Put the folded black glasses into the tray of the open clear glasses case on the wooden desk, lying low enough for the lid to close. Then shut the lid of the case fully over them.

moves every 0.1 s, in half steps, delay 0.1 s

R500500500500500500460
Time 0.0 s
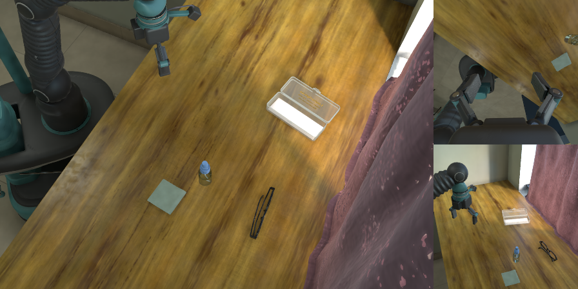C560 R466721437500600500531500405096e391711475

R504500487498496496460
R514500466495490489460
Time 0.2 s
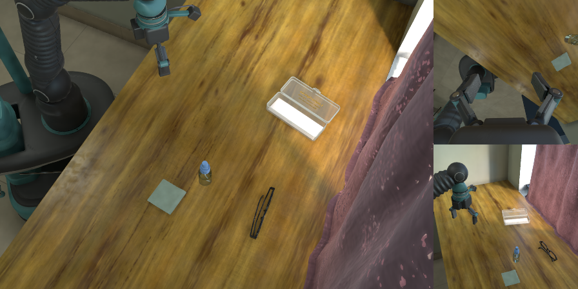C560 R466721437500600500532500405096e391711475

R521502443494484481460
R527504426491478475460
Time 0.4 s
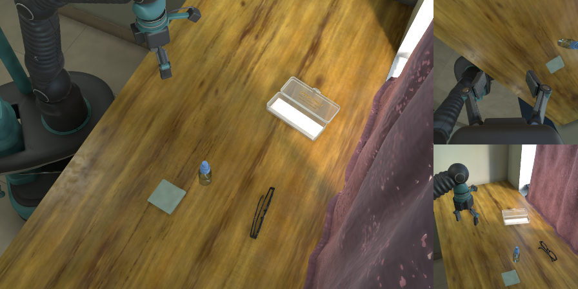C560 R467721432505600498536496407069e391711474

R527506414489476473466
R529508412488476471500
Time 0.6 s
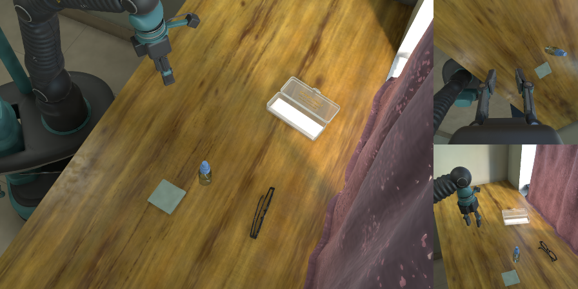C560 R470722424515599496543490410034e390711473

R529510410488476471500
R529510410488474471500
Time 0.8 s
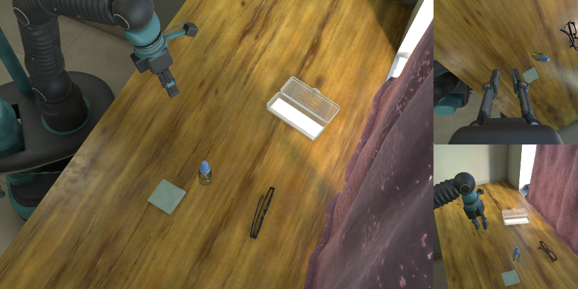C560 R473723415525597494549482415025e390711470

R531514407488474471500
R531516409486476471500
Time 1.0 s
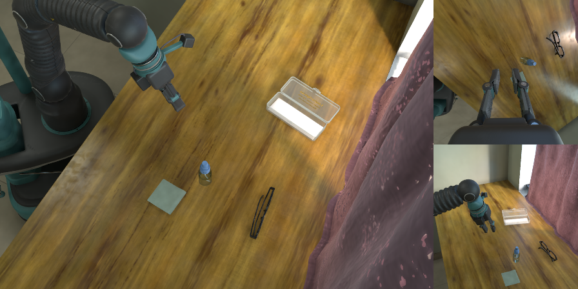C560 R477724405535593493555474421025e390712467

R529518412486476470500
R529520412488476469500
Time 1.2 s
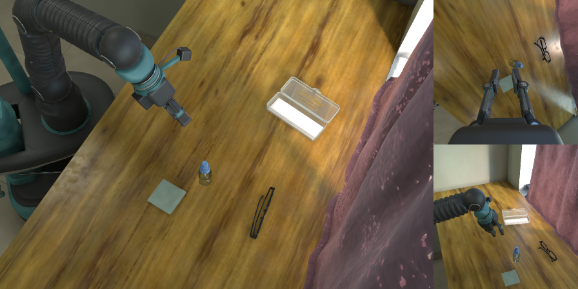C560 R480726396545589492558464427025e391713464

R531522413488476471500
R534526415488476471500
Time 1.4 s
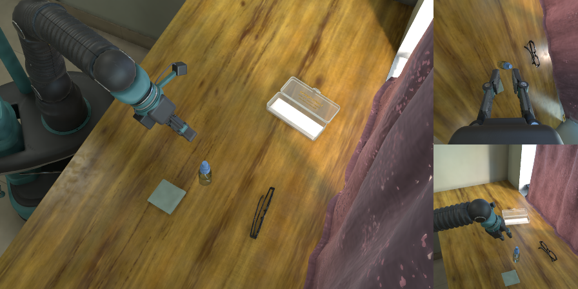C560 R483728387555583494560455434025e392714460

R532528421488476471500
R533530423488476471500
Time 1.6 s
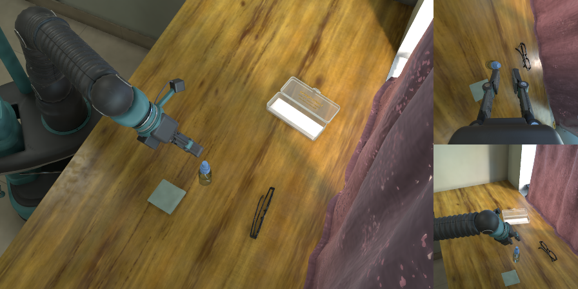C560 R486731378563577496561447441025e393716455

R535534429488476471500
R538536433488476469500
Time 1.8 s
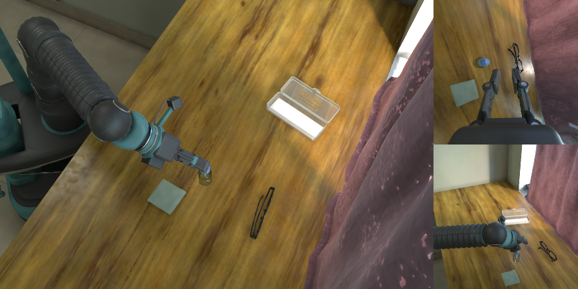C560 R490734370571570499560438449025e395718449

R539540439488476469500
R539544445488476471500
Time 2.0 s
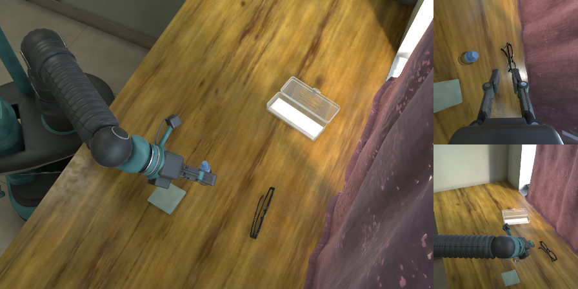C560 R494738363578562503557430457025e397722443

R545548454488476471500
R548552462488476471500
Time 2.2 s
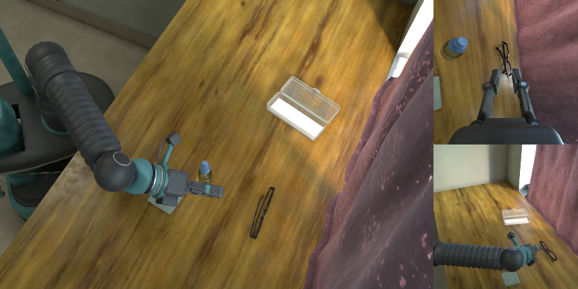C560 R498743358584554508553423465025e399726436

R549558472488476471500
R550562484488476471500
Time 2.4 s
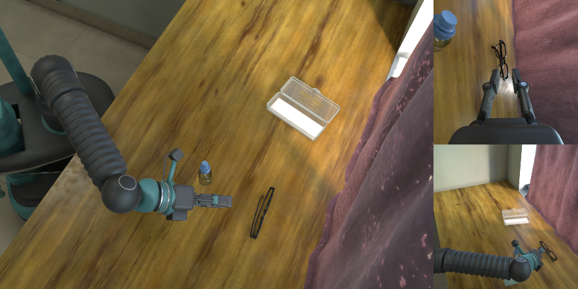C560 R502747355587548512549418471025e402731430

R548556494491480475500
R538546501494484481500
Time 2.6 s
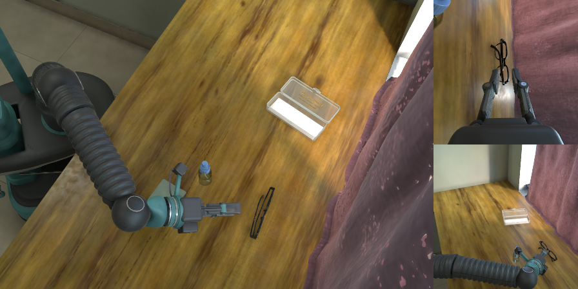C560 R509755353591538519541411480025e405736425

R525530505495490489500
hold
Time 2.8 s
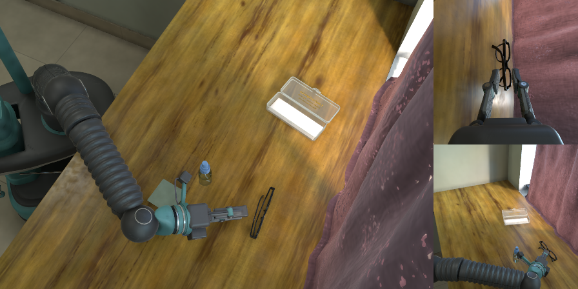C560 R512760353592533523537408484025e408740422

hold
hold
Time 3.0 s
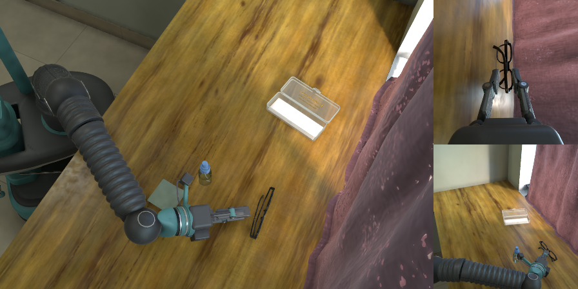C560 R513761353592532524536408485025e409741421

R500500500
R504500501
R515504508
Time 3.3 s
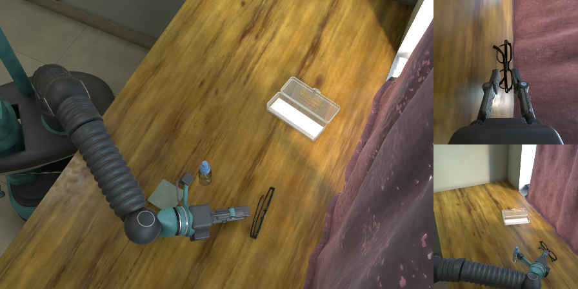C560 R513760353592532524536408485025e409741421

R528510513
R534512514
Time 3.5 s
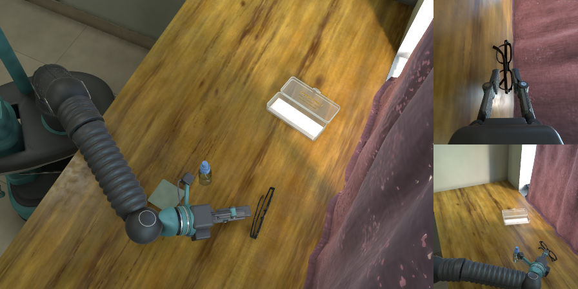C560 R514761354592532524536408485025e409741422

R532510512
R527508509
